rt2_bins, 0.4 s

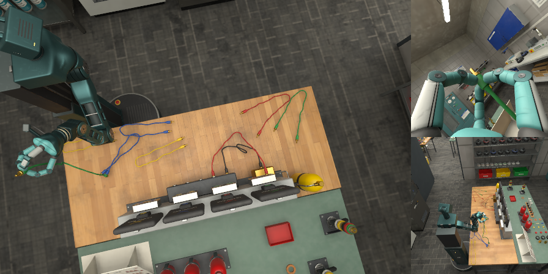R -36 -442 699, -65 -69 33, -40 -6 -92, 14, tips 0 -12 133, 14 8 137, -15 9 137. Base. Camera 567 -566 1482, 3 14 -99, 98 -21 0

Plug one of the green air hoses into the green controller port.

0 129 134 149 120 129 127 255 128 127 129 128 128 128 128 128 128 128 128 128
